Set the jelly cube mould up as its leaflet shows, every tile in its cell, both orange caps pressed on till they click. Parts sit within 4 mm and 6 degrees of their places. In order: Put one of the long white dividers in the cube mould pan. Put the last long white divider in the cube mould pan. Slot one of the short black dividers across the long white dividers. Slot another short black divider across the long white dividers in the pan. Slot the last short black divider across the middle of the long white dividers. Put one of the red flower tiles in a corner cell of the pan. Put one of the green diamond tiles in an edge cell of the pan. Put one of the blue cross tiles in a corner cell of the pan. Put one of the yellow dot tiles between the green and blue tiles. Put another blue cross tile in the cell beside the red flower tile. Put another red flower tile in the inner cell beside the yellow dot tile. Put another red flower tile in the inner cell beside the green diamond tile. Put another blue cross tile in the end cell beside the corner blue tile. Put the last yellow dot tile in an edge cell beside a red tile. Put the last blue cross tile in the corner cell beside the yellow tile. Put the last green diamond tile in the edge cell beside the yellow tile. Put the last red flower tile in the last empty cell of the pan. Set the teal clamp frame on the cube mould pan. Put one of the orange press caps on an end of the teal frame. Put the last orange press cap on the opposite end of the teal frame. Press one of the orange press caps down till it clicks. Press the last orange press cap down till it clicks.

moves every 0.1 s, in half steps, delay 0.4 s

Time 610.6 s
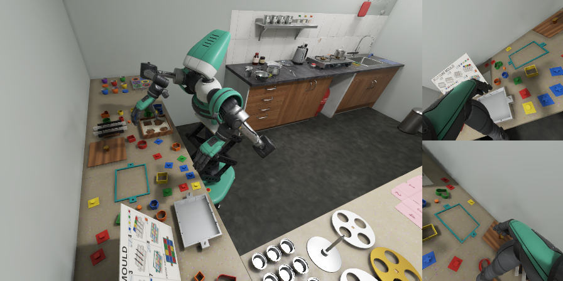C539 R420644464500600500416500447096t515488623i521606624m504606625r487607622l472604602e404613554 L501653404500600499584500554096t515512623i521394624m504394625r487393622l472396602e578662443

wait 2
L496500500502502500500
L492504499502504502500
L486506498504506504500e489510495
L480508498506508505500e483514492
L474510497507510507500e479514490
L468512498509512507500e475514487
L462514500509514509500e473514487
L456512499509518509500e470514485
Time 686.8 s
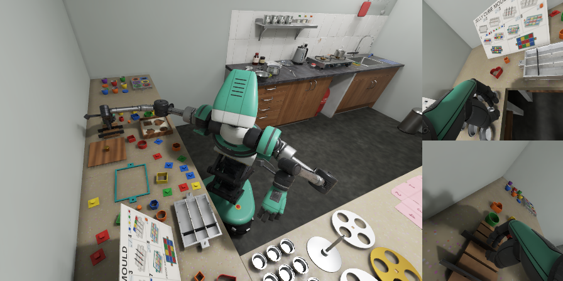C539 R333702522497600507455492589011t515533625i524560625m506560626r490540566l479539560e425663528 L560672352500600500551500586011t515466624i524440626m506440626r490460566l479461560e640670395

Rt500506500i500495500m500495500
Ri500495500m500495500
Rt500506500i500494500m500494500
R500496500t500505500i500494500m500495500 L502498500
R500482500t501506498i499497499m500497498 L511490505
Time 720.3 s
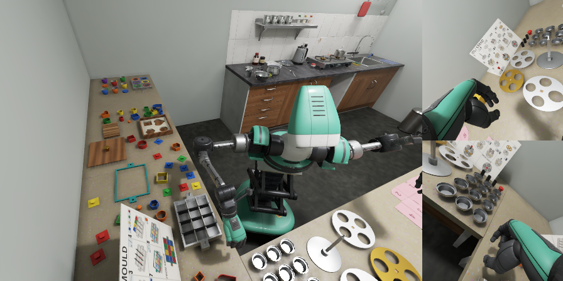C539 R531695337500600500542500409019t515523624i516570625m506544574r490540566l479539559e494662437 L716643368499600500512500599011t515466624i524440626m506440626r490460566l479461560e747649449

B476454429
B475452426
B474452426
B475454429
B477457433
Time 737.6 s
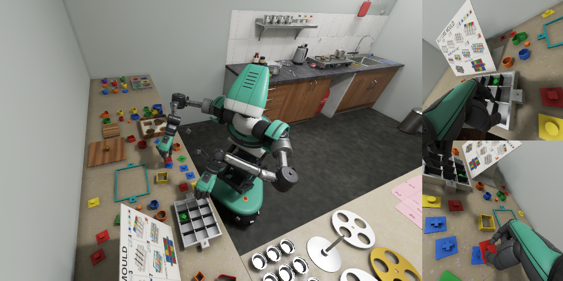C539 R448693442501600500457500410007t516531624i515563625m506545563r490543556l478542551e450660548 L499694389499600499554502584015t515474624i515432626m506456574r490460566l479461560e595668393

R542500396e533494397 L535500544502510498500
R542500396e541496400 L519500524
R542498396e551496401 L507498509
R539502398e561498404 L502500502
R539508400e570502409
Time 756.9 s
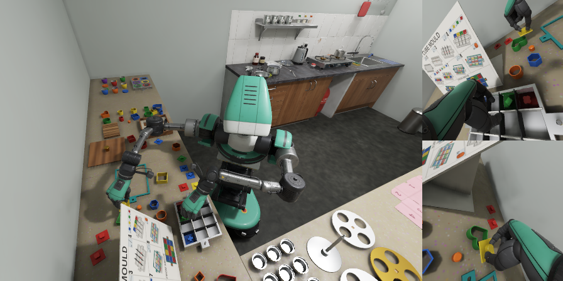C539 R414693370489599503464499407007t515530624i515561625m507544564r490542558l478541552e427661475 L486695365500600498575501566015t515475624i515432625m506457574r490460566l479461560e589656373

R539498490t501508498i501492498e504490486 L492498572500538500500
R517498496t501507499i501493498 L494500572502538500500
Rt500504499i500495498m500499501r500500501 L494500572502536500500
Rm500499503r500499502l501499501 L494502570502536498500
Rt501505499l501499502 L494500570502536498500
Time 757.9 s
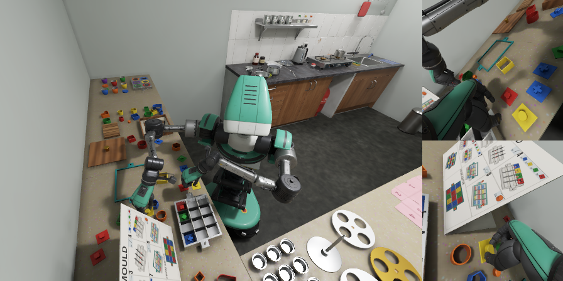C539 R439693363500600500458500409008t515529624i515561625m507544565r490542558l479541552e428660467 L482695404500600499600500503015t515475624i515432625m506457574r490460566l479461560e585659374

Rm500500501l500500501 L493514562502532500500
R502500502 L495522544502524500500
L499524524500514500500
L501516512
hold
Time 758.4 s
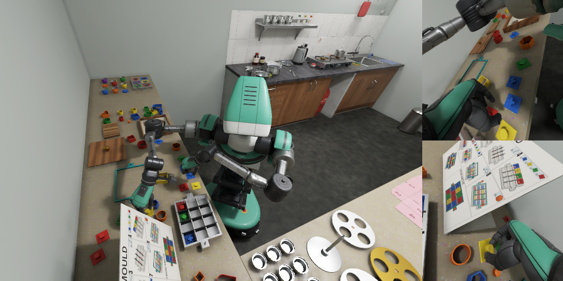C539 R439693363500600500458500409008t516530624i515562625m507544565r490542559l479541553e427660467 L480695423500600499595500469015t515475624i515432625m506457574r490460566l479461560e577661376

hold
hold
L506514501
L510526501
L506532501
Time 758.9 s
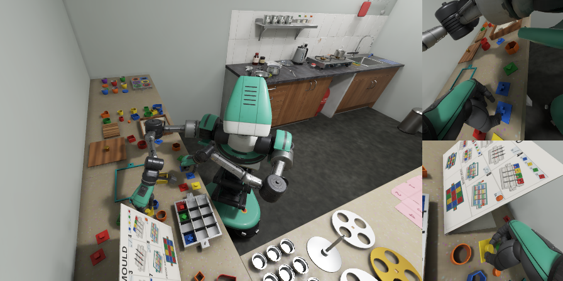C539 R439693363500600500458500409008t516530624i515562625m507544566r490542559l478541554e428660467 L480700430500600500591500458015t515475624i515432625m506457574r490460566l479461560e574665378

L502530500
L500518500
hold
hold
Lt500498500i500502500
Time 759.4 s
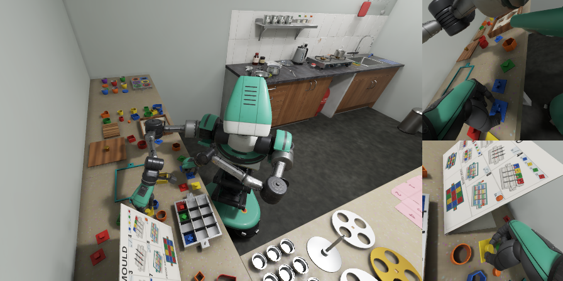C539 R439693363500600500458500409008t516530624i515562625m507544566r490542559l478541554e427660467 L481705430500600500591500458015t515475624i515432625m506457574r490460566l479461560e575667377

Lt499495500i500504500
hold
Lt499496500i500504500
Lt500496500i500504500
Lt500496500i500504500
Lt501496500i501505500
Lt501497499i501504499
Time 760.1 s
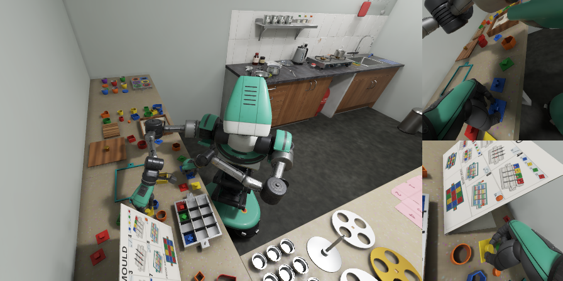C539 R439693363500600500458500409008t516530624i515562625m507544566r490542559l478541554e428660467 L481707430500600500591500458010t515471624i515435625m506457574r490460566l479461560e575668377

L502496500t501495498i501506498m500500497r500500497l500500498
L502484500t501494498l501500497
L500466500t500492498i500507498m500500497r500500497
L500440502i501507498m500500497r500500497l501499497e494466503
L500416502t500492498m500500497r500500497e491454505
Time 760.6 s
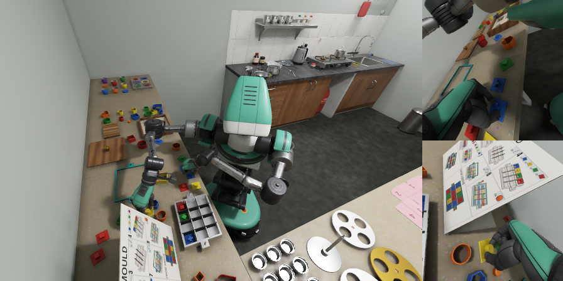C539 R439693363500600500458500409008t516530624i515562625m507544566r490542559l478541554e428660467 L481707430500600500591500458006t515468625i516438626m506457574r490460566l479461560e575668377

L500404500500500498500t501492498m500500497l500500498e491450507
L500404498502498498500m500500497r500500497l500500498e499432508
L501404492500496500500e505430509
L506410483500492500500m500500497r500499498l500499498e507448507
Rt500505499 L513430459500484500500e520468498
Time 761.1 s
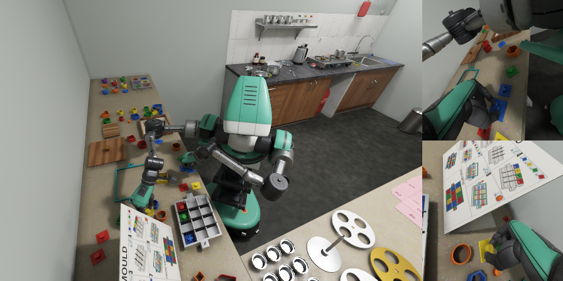C539 R439693363500600500458500409008t516530624i515562625m507544566r490542559l478541554e428660467 L481692430500600500591500458004t515467624i516439625m507456569r490460561l479460555e574662378

L519452434500474500500e537478490
L525474418500468500500m500499499r499499499l500499499e550484485
L528490411500466500500
L526496408500464500500
L526496408500464500500
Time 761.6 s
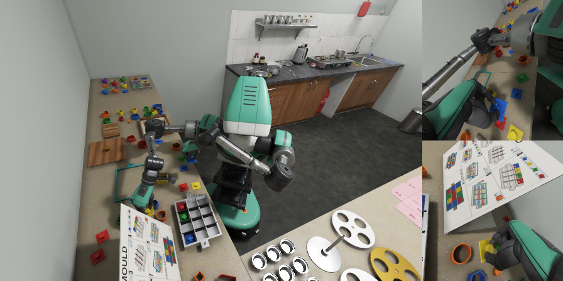C539 R439693363500600500458500409008t516530625i515562625m507544566r490542559l478541554e427660467 L483669423500600500594500467004t515467624i516439625m507456565r490459558l479460553e576647379

L528496411498464500500
L528496409498464500500
L526494408498464500500i501508498r500499499
L526496408500464498500m500500499
L528496409500464498500
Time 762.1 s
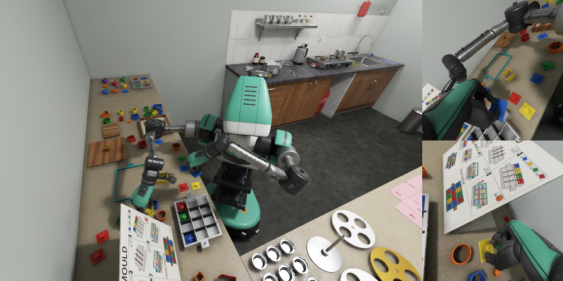C539 R439693363500600500458500409008t515530625i515562625m507544566r490542559l478541554e427660467 L490667398500600501600500499005t515467624i516439625m507455564r490458557l478459552e590646375

L528494411498464500500
L528494411498464500500
R500496500 L526496408498464500500
R500482500 L526496408498464500500
R500462500 L526494410498464500500t501491497i501509497r500499499l500500499
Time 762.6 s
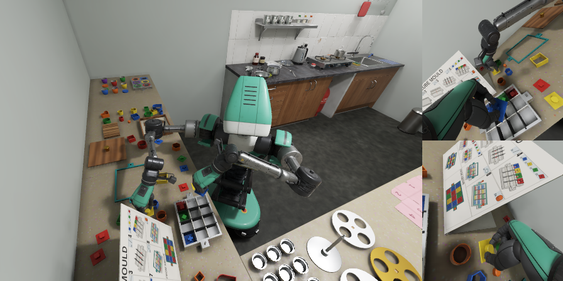C539 R439693363500600500458500409008t515530625i515562625m507544566r490542559l478541554e427660467 L498666373500600501594499533005t515467624i516439625m507455564r490458557l478459552e600646374

R502434500 L528494411498464500500t502490497i502510497
R506412499 L528494409498464500500t502488497i502511497e500486504
R523410494502500504500 L528496409500464500500m500500499
R545420489503500508500e517460454 L526494410498464500500t501489497
R576450482505500513500t500506498i501495499e522462446 L526496410498464500500i501512496
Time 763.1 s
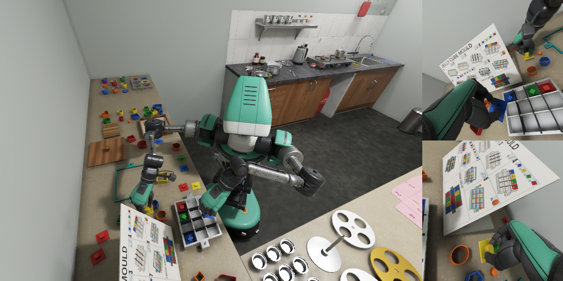C539 R439687363500600500458500409008t515530625i515562625m507544566r490542559l478541554e428659466 L505665348500600500577499563005t515467624i515439625m507455563r490457556l478459551e604645374

R597476476506500515500e530468433 L528494409498464500500
R608494474508500517500e536470428 L526496412498466500500
R608498474506500517500i501493498 L523494420498468500500
R605506475506500517500t500507499i501492498m500500499l500500499 L516496441498476500500
R599512477506500517500t500508498i501491497r500501498l500500498 L510496465498486500500
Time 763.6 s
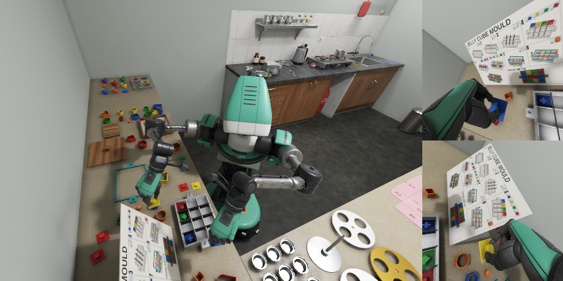C539 R452668360493600503458499409008t515530624i515562625m507544566r490542559l478541554e431651456 L513664322500600501552499586004t515466624i515439626m507455563r490457556l478459551e601642375

R578534482505500513500t500507498i501493498m500501498 L504498484498494500500
R551554490503500506500t501506499i501494499e526504467 L500498496
R523566496t501507498i501493498
R506570499500500500500t501505499i501495499m499500501r500500501
R500570500l501500501
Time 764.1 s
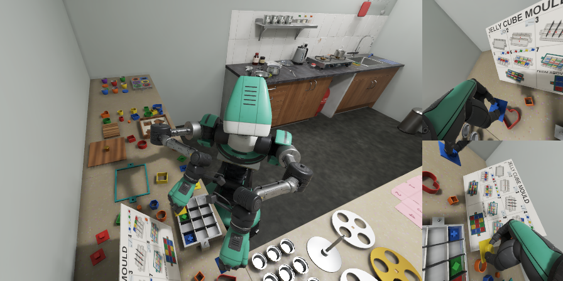C539 R479670353477597509458499409008t515530624i516561625m507544565r490542558l478541553e444644436 L518663306500600501531499595004t515466624i515439625m507455562r490457556l478459551e592641376

R502568502m500499502
R500554502r500499501
R500534502e498508502
R500516502
hold
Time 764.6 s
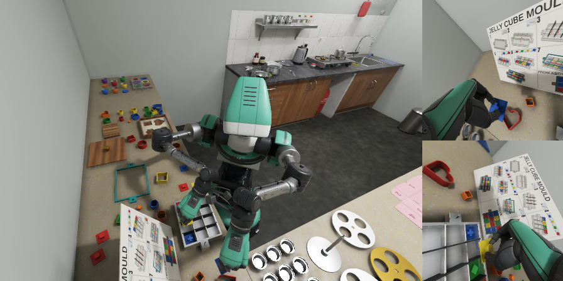C539 R484689352475596510458499409008t515530624i516562626m506545565r490542558l478541553e446649431 L518663306501600500531500595004t515466624i515439625m507455562r490457556l478459551e591642376

hold
hold
hold
hold
L502496502
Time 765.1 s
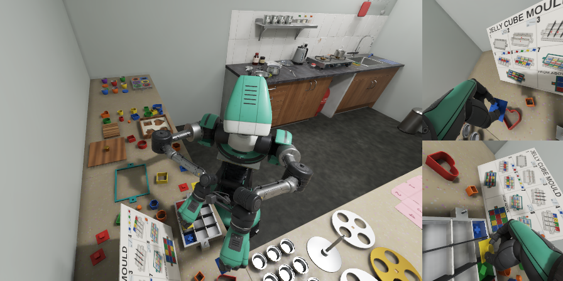C539 R484696353475596510458499409008t515530624i516562626m507544566r490541559l479541553e446652431 L518663306500600500531500595004t515466624i515439625m507455562r490457556l478459551e591641376

hold
hold
hold
R502500500500502500500
R504504498502506498500
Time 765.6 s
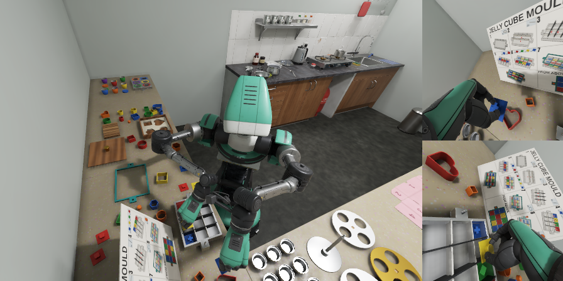C539 R484696353476596510458499409008t515530624i516562626m507544566r490541559l479541553e445652431 L518663306500600500531500595004t515466624i515439625m507455562r490457556l478459551e591641376

R502508496
R500510498
R500510500t502505499i500495498l500500501
R500510502
R502510502
R502510500
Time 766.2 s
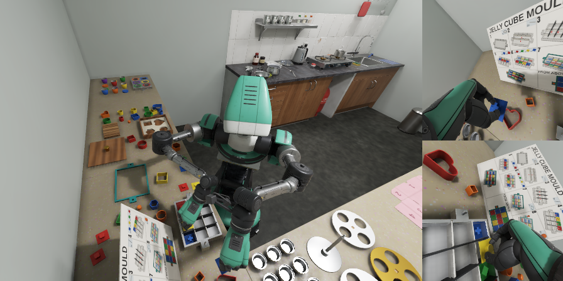C539 R484697352477597512455500410008t515530624i516562626m507544566r490541559l479541553e446653430 L518663306500600500531499595004t515466624i515439625m507455562r490457556l478459551e591641376

R500498500
Rt502506499i501494499
Rt501506499l500500499
Rr499501500
Rm500500499
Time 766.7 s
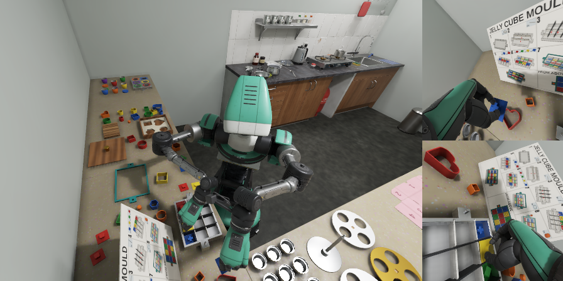C539 R485699352477597512456500410008t515530624i515562625m507544566r490541559l478541554e446654430 L518663306500600500531500595004t515466624i515439625m507455562r490457556l478459551e591641376

hold
Rt500504499
R500496500m500500501
R502492500l501500501
R502492500
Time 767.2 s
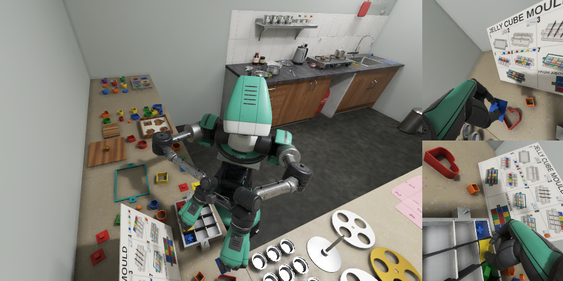C539 R484699352477597512456500410008t516530624i516562626m507544566r490542559l478541553e446654430 L518663306500600500531500595004t515466624i515439625m507455562r490457556l478459551e591641376

hold
R500498502
hold
hold
R500498500
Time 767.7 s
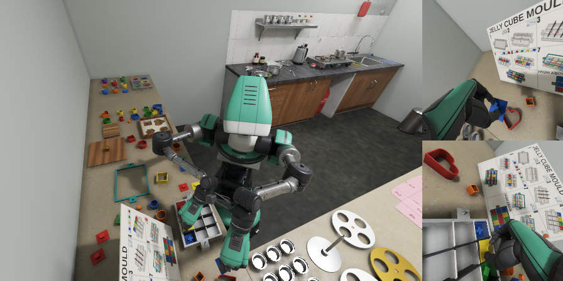C539 R485698352477597512456500410008t516530624i516562626m507544566r489542559l479541554e446653430 L518663306500600500531500595004t515466624i515439625m507455562r490457556l478459551e591641376

R500500500500498500500
R500500500502490502500 Lt500490497i502512496
R500502500502484502500
R500504500
R500506502
R500508500
R500510500
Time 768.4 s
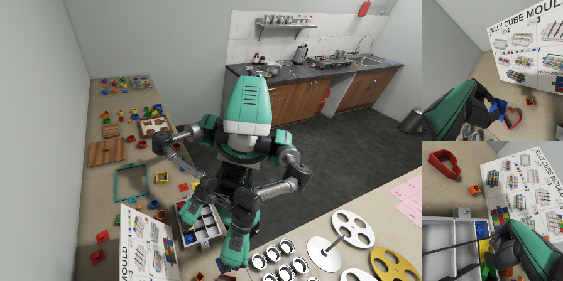C539 R484698352475596511460500408008t516530624i516562626m507544566r489542559l479541554e446653430 L518663306500600500531499595004t515466624i515439625m507455562r490457556l478459551e591641376

R502510500
R502510502
R500510502
R500510500
R500510500
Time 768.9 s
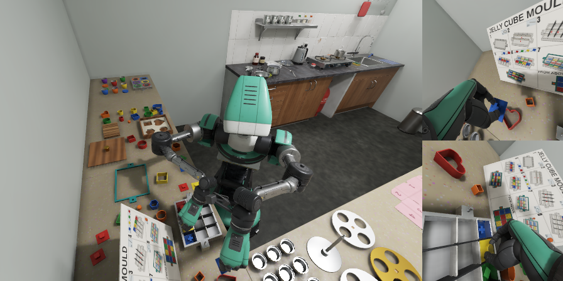C539 R484700352475596511462500407008t516530624i516562626m507544566r489542559l479541554e445654431 L518663306500600500531499595004t515467624i516440625m507455562r490457556l478459551e591641376

R500508500
R500504502
hold
Rt499505499r500499500
hold
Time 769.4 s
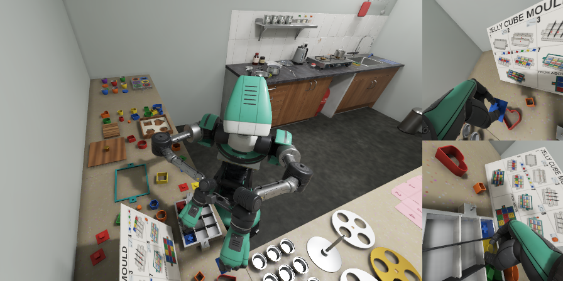C539 R484703352475596511462500407008t516530624i516562626m507544566r489542559l479541554e445656431 L518663306500600500531499595004t515467624i516440625m507455562r490457556l478459551e591641376

hold
hold
R500502500
hold
Rt500506498
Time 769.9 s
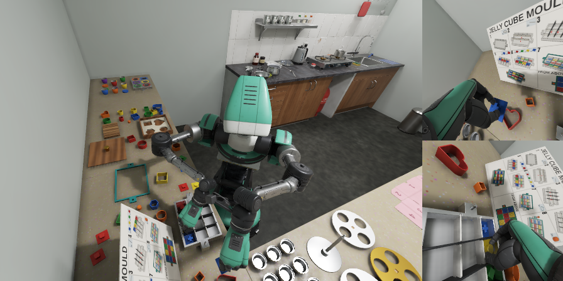C539 R484703352475596511462500407008t515529625i516561626m507544566r490542559l479541554e445656431 L518663306500600500531500595004t515467624i516440625m507455562r490457556l478459551e591641376

R500500500t501507498i501494498
Rm500500499r500501499l500500499
hold
hold
hold
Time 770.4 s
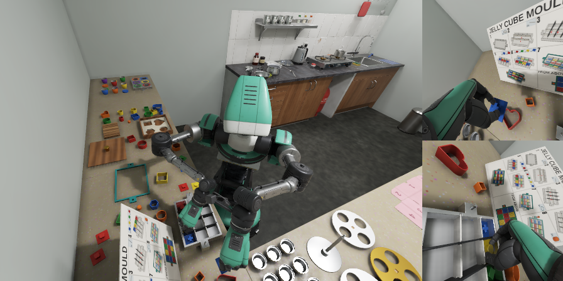C539 R484704352475596510462500407008t515529624i516561625m507544566r490541559l479541554e445656431 L518663306500600500531500595004t515467624i516440625m507455562r490457556l478459551e591641376

hold
R500498498t500505499i500496499r500500499
R500496498t500504499i500497499
Rt500501500i500499500r500499500
Rt500499500i501500500r500500501
Rt500499500i500501500
Rt500498500i500502500r500501500
R502498500t500498500i499503500
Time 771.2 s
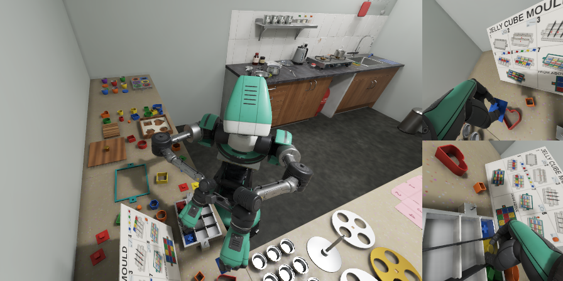C539 R484703352475596511462500407008t516529624i515561625m507544566r490542558l478541553e445656431 L518663306500600500531500595004t515467624i516440625m507455562r490457556l478459551e591641376

Rt501497500i500505500
Rt500498500i500505500
Ri500505500
Rt501498500i500505501 Lt502489497
Rt501496500i500508501m500500501
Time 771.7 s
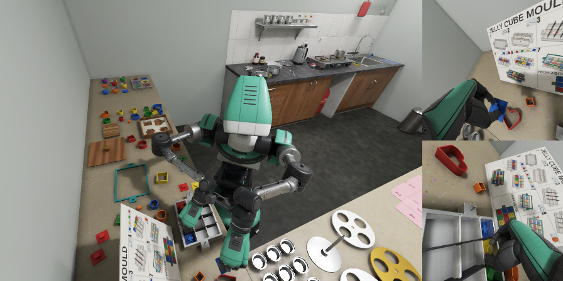C539 R484703352475596511462500407012t515526625i515562625m507544566r490543559l478541553e445656431 L518663306500600500531500595004t515467624i516440625m507455562r490457556l478459551e591641376

R500496500t500494500i499511501m500499503r500500502l501499502
R500488500t500493500i499512501m500498504l501498503
R502476498i499512501m499500506r500497504l501498503
R500468500t500495500m499501505r500498504l500498503
R493468511t499500500i500502500m499501504r500500502l500500502
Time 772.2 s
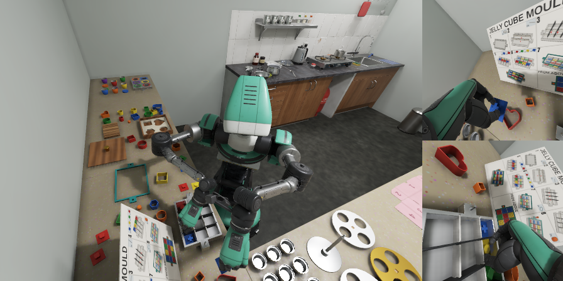C539 R484703352475596511462500407014t515525624i516565625m507544566r490543559l478541553e445656431 L518663306500600500531500595004t515467624i516440625m507455562r490457556l478459551e591641376

R485474527t500504500i500497500m500500503r500500504l500501503 L500500504
R470482549i500494499 L494504513
R458492570500498500500i500494500 L489510529500502500500
R450498585t500503499i501496499m500501500r500499500e449504583 L478520554
R448500589t500501500i500499500e449504595 L470528575500504500500
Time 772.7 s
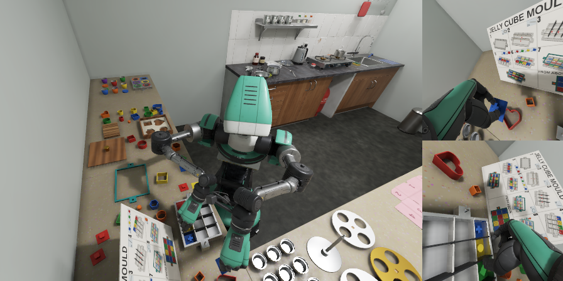C539 R483696353475596511463500407026t515519624i515577626m506543573r490541563l479538557e445654432 L518663306500600500531499595004t515467624i516440625m507455562r490457556l478459551e591641376

R445498580500500498500t500501500i500497500r500500499 L466534587
R439498564502498498500t500505499i500494499m500500498r500501498l500500499 L466536591502504500500
R429500526502496496500t500499500i500499500m500499500r500501500l500500501 L464536593502504500500
R421500489500494496500m500500501r500500501 L464536593502504500500e496502500
R415500465499494494500 L462536592502506500500e490502501
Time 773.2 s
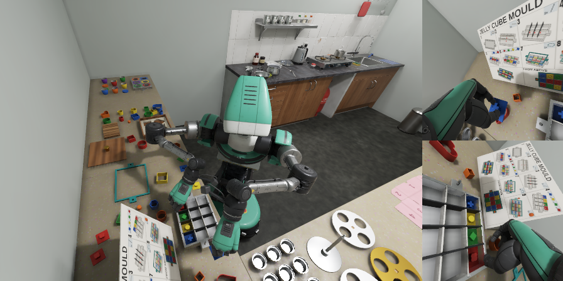C539 R471695374475596509464499407018t515524624i515571625m506544574r490540566l479539559e433654450 L512668319500600500534500594004t515467624i516440625m507455562r490457556l478459551e596643375

R411500452499492494500 L462536590e482502502
R409500448499492494500 L462536592500504500500
R409502448496492496500 L464536593500506500500
R409500448496492496500 L464536593
R409500446498492496500e505496476 L464538591502504500500
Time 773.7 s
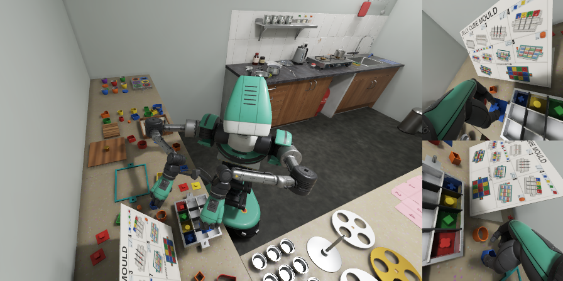C539 R450694374479597508468501405018t515523624i515570625m506544574r490540566l478539560e428658468 L502678345500600500537500593004t515467624i516440625m507455562r490457556l478459551e597645374

R411498446497492494500 L464542589502504500500
R411498446497492494500 L467544581502504500500e459510510
R409500446496492496500 L475540562500504500500e467508508
R411500446496492496500 L486532539e479506506
R417510449496492496500 L494518517
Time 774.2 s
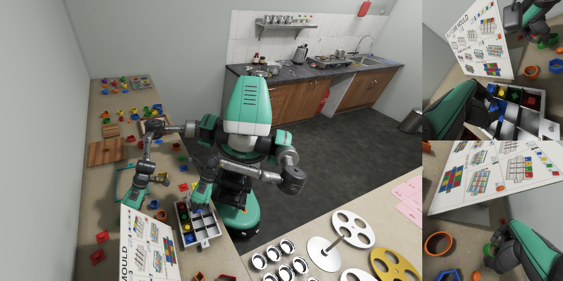C539 R425695360483598506476502403019t515523624i515570625m506544574r490540566l478539560e428659465 L492689370499600501541500591004t515467624i516440625m507455562r490457556l478459551e588646375

R425516452496494496500
R447524466498496498500
R470524479498496500500
R487514491
hold
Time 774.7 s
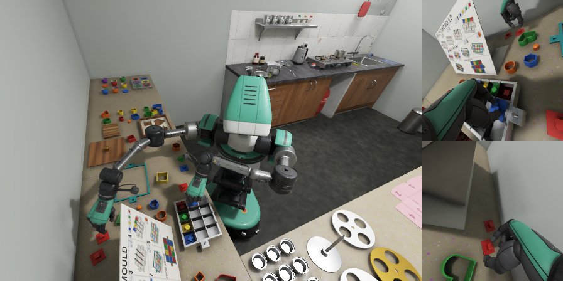C539 R401696346489599503483501402019t515523624i515570625m506544574r490540566l478539560e433659450 L487697382499600501543500590004t515467624i516440625m507455562r490457556l478459551e580648377

R500500500
hold
hold
R502498500
hold
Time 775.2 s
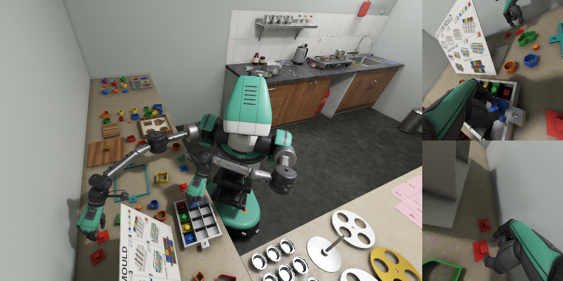C539 R395700342489599502485500401019t515523624i515570625m506544574r490540566l478539560e437661440 L487697382499600501543500590004t515467624i516440625m507455562r490457556l478459551e580648377

L500500500
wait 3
L502502502
L502506502498498500500
L500508500
L500508500
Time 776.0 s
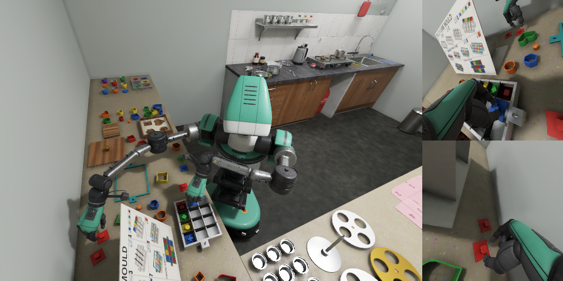C539 R395700342489599502485500401019t515523624i515570625m506544574r490540566l478539560e437661440 L487697382499600501543500590004t515467624i516440625m507455562r490457556l478459551e580649377

L500510500
L502510500
L502510502
L500510500
L500510500
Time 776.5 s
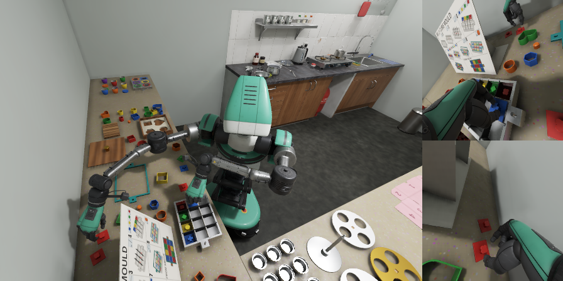C539 R395700342489599502485500401019t515523624i515570625m506544574r490540566l478539560e437661440 L487699382499600500542500591004t515467624i516440625m507455562r490457556l478459551e579649377

L500510500
L500512502
L502512502
L502510500
L500506498
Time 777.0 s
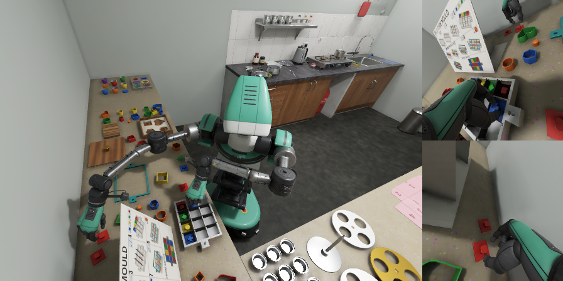C539 R395700342489599502485500401019t515523624i515570625m506544574r490540566l478539560e437661440 L487702382499600500542500591004t515467624i516440625m507455562r490457556l478459551e579651377

L500502500
hold
hold
R504510502500502500500
R508524503
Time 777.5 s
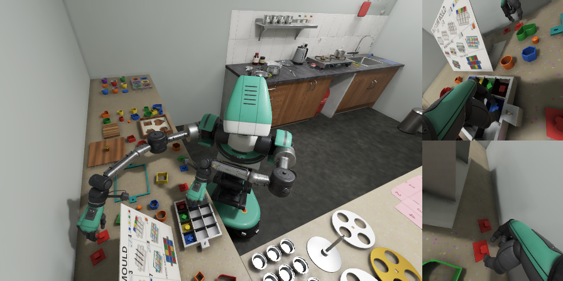C539 R395700342489599502485500401019t515523624i515570625m506544574r490540566l478539560e437661440 L487705382499600500542500591004t515467624i516440625m507455562r490457556l478459551e579652377

R506530503
R502526500
R500514500
hold
hold
Rt500502500i500498500 Lt500492497i501509497
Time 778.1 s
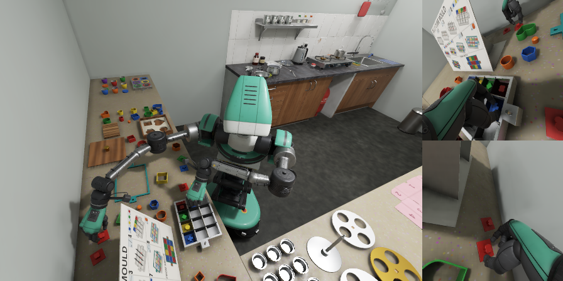C539 R396704342489599502484500401019t515523624i515570625m506544574r490540566l478539560e436663442 L487705382499600500542500591004t515467624i516440625m507455562r490457556l478459551e579652377

Rt500504500i500496500 Lt500497499i500503499
Lt500501500i500499500
Rt500503500i500496500 Lt500501500
Rt500503500i500496500 Lt500502500i500498500
Ri500496500 Lt501502500i500498500
Rt500503500i500496500 Lt501503500i500496500
